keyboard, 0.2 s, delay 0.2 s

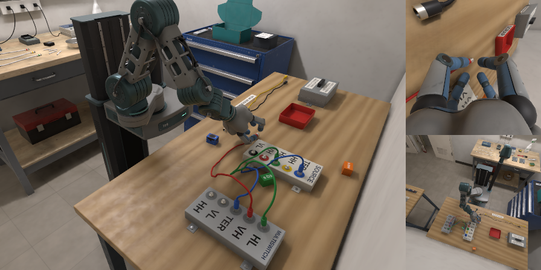R 199 537 786, 64 65 41, 77 -54 -36, 32, tips 0 -26 158, 26 0 158, 0 25 158, -26 0 157. Base. Camera 583, 1 58 81, 100 -2 0

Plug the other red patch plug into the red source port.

> d1 f2 w1
